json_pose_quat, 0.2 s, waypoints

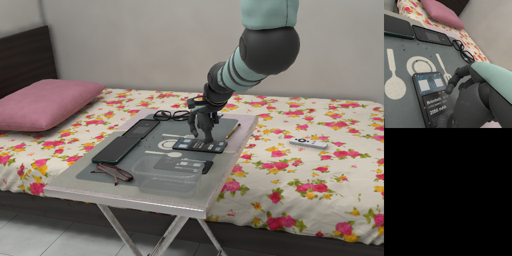R 351 178 24, 1 2 -100, 85 52 2, 23, tips 16 20 114, 23 72 114, 5 44 72, -11 40 64, -27 38 58. Base. Camera -760 -7 521, 91 17 -38, 16 -98 -6
{"arm": {"position": [0.351, 0.178, 0.024], "rotation": [0.000, 0.490, 0.872, 0.012], "gripper": 0.023, "thumb": [0.016, 0.020, 0.114], "index": [0.023, 0.072, 0.114], "middle": [0.005, 0.044, 0.072], "ring": [-0.011, 0.040, 0.064], "little": [-0.027, 0.038, 0.058]}, "base": [0.000, 0.000, 0.000]}

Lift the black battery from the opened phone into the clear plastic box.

{"arm": {"position": [0.352, 0.180, 0.022], "rotation": [0.005, 0.603, 0.798, 0.007], "gripper": 0.025, "thumb": [0.016, 0.012, 0.113], "index": [0.024, 0.080, 0.114], "middle": [0.005, 0.044, 0.074], "ring": [-0.011, 0.040, 0.066], "little": [-0.027, 0.038, 0.060]}}
